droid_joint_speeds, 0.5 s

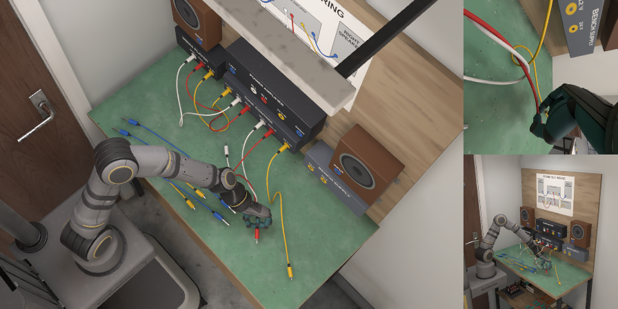R joints -12 30 -36 115 125 -27 -113, 424 -253 45, -34 -33 -88, 69 -72 0, 0, tips 15 30 91, 16 45 92, 5 37 55. Torso joints 539. Base. Camera 86 -510 1593, 26 28 -92, 73 -68 0

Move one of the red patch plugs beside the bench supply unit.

[-0.01, -0.01, 0.00, 0.00, 0.01, -0.01, -0.01, 1.00, 0.000, 0.000, 0.000, 0.000, -0.002, -0.001, 0.000, 0.002, -0.003, 0.000, 0.000, 0.000, 0.000]
